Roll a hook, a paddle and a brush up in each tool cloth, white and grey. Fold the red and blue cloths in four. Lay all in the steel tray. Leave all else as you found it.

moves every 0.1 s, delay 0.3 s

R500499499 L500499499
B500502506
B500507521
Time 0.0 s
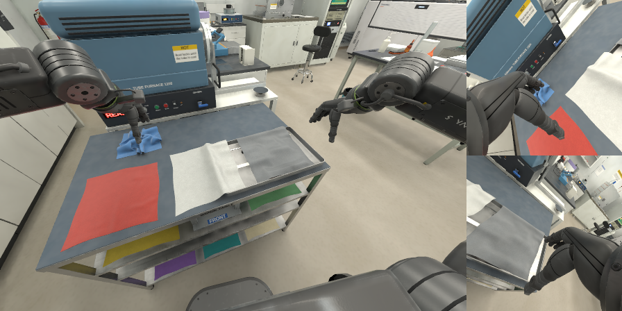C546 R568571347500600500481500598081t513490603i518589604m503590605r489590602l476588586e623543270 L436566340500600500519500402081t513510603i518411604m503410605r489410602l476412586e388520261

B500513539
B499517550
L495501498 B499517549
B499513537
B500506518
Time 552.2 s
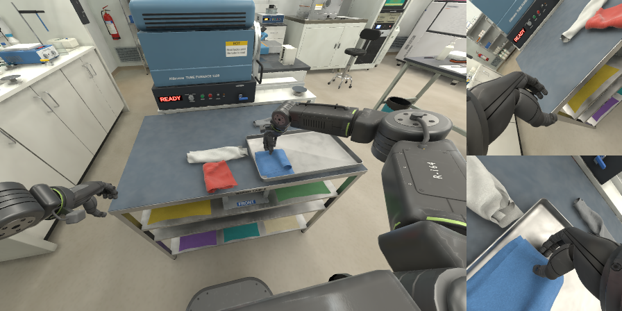C546 R540620374507594466482534592027t513520604i518559606m503559605r489560602l476561592e590551311 L412603302500600500502500400040t512487604i517435605m503435605r489434602l477432592e372554214

R500498503504500501500t500495500i500505500m500505500r500505500l501505500
R499497503504500501500
R499490502505500501500
R500481500505500501500e506491496
R501474498506500501500e508486494
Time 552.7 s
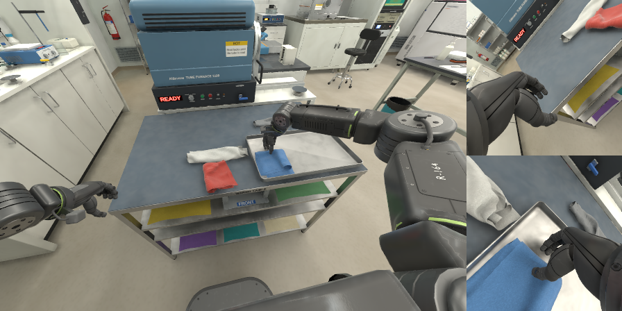C546 R540619375506596472482529594035t513515605i518564606m503563605r489564603l476565592e591551311 L412603302500600500502500400040t512487604i517435605m503435605r489434602l477432592e372554214

R501470497505500501500
R501469496505500501500
R501470496505500501500
R501478497
R501487498
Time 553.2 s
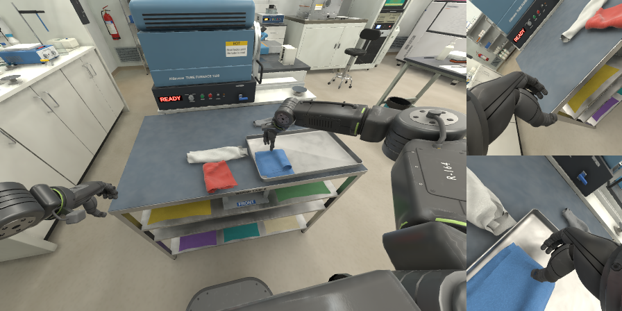C546 R540613376504598479481522596042t512512605i518567606m503567605r489567602l477569592e593547309 L412603302500600500502500400040t512487604i517435605m503435605r489434602l477432592e372554214

hold
hold
hold
R490499494500493500500m500499500r500499500l500499500
R480500488500485499500t500501500i500499500
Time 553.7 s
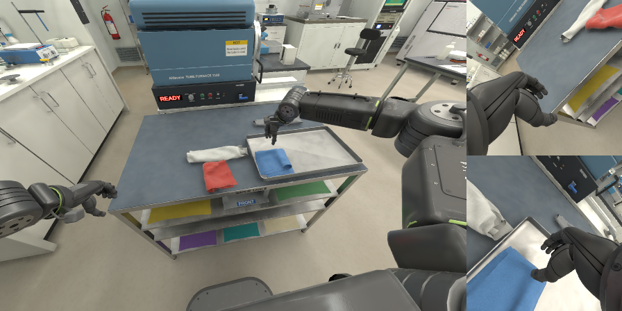C546 R540605375503598483481517597042t512512605i518567606m503567605r489567602l477569592e596544307 L412602302500600500502500400040t512487604i517435605m503435605r489434602l477432592e372554214

R470501483499479498500
R466501481499476498500r500499500l500499500
R464501481498476498500i500499500m500499500
R465501481498475498500t500501500r500499500
R465502480498475498500e485498509
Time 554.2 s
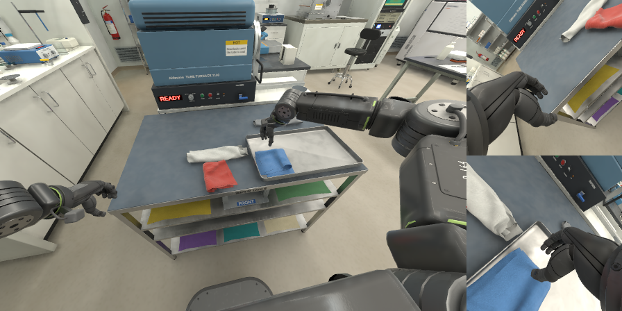C546 R536605373506598483471518594041t512513604i518566606m503566605r489566603l477568592e595544308 L412602302500600500502500400040t512487604i517435605m503435605r489434602l477432592e372554214

R465502480499475499500i500499500r500499500l500499500
R464501480499475499500t500501500m500499500
R465501480499476498500r500499500
R465501480499476498500t500505499i500497499m500498499l500499500
R465502480498476498500t500501500i500499500m500499500r500499500
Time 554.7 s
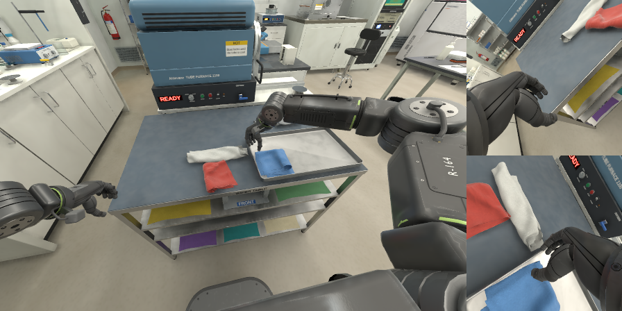C546 R521606365515598485440521577039t513514605i518565606m503565605r489565603l477567592e590545311 L412603302500600500502500400040t512487604i517435605m503435605r489434602l477432592e372554214

R465502480498475498500t500504500i500497500m500498500
R465501480498475498500t500499500i500501500m500501500r500499500l500499500
R465501480499475499500i500499500m500499500e474500510
R465501480499475499500t500499500r500499500l500499500e474500509
R466501480499475499500
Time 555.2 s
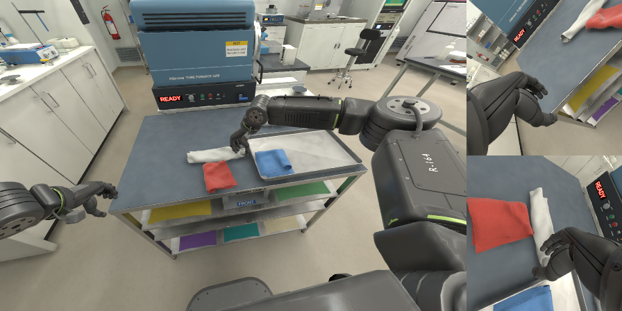C546 R509607359522597489421524557034t513516604i518563605m503563605r489564603l477566592e582546315 L412603302500600500502500400040t512487604i517435605m503435605r489434602l477432592e372554214

R466502480498476498500t500501500m500499500r500499500l500499500
R466502480498476498500t500504500i500497500
R465501480498476498500t500501500i500499500m500499500r500498500
R466501480499475498500t500503500i500498500m500499500l500499500
R465501479499475499500t500499500i500501500m500501500l500498500
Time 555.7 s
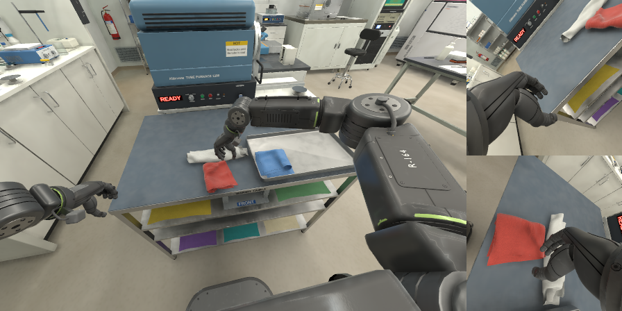C546 R494608351527596496407528525033t513516604i518562605m503562605r489563603l477565592e572546318 L412603302500600500502500400040t512487604i517435605m503435605r489434602l477432592e372554214

R466502479499475499500t500499500m500499500
R467502480499477498500t500499500i500501500
R473507485499483497500m500499500e466504502
R480512490500490496500
R486517494501495495500
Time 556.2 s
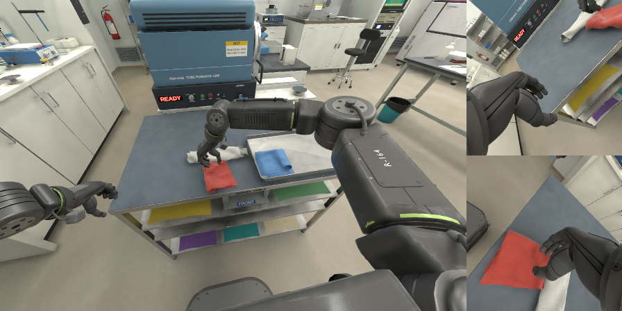C546 R481608344530595503405530493031t513518604i518561605m503561605r489561603l477563592e560549321 L412603302500600500502500400040t512487604i517435605m503435605r489434602l477432592e372554214

R489518496501498494500
R493517497
R496515498
R499513499
R501513499
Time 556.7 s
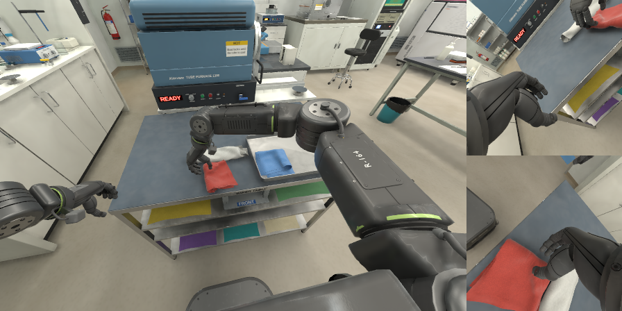C546 R474613341535593507409536482030t513518604i518561605m503561605r489561603l477562592e549550321 L413603302500600500502500400040t512487604i517435605m503435605r489434602l477432592e372554214

R501512500
R501511500
R501508499
R501505499
hold
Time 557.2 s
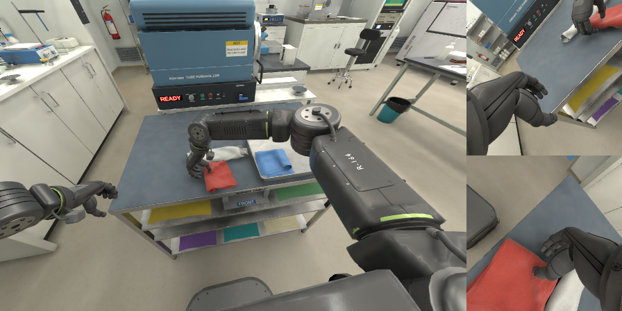C546 R473619341537593507409537482030t513518604i518561605m503561605r489561603l477562592e546553321 L413603302500600500502500400040t512487604i517435605m503435605r489434602l477432592e372554214

hold
hold
R503499500t500502500i500498500m500498500r500498500l500499500
R504500500501500499500t500504500m500499500r500494500l500494500
R506500500501500498500t500501500i500498500m500498500r500497500l500499500
R506500500t500501500r500496500l500496500
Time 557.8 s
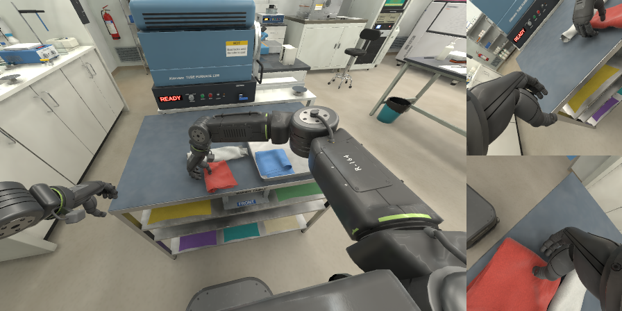C546 R473620341537593507409538482030t513518604i518561605m503561605r489561603l477562592e546554321 L413603302500600500502500400040t512487604i517435605m503435605r489434602l477432592e372554214

R506500500501500498500t500506499i500496499m500498500r500496500l500496500
R506500500500500498500t500504500i500495500m500496500r500497500l500496500
R506500500500500498500t500503500m500495500
R505500500500500498500i500501500m500499500r500498500l500498500
R504500500501500498500t500506499i500497499m500499500r500496500l500496500
